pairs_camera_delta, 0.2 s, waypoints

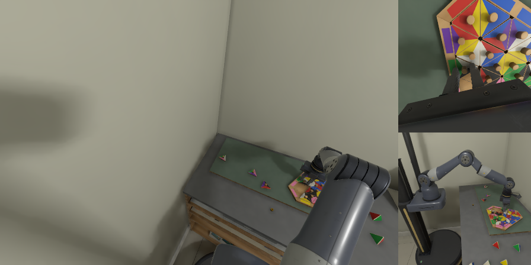R 612 278 786, -1 76 65, 70 47 -54, 24. Base. Camera 768, 0 -75 -66

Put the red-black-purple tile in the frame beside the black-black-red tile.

position x=-1 y=-9 z=-8 rotation rx=+0.1 ry=+0.0 rz=-0.1 | base forward=+0 left=+0 turn_left=+0.0
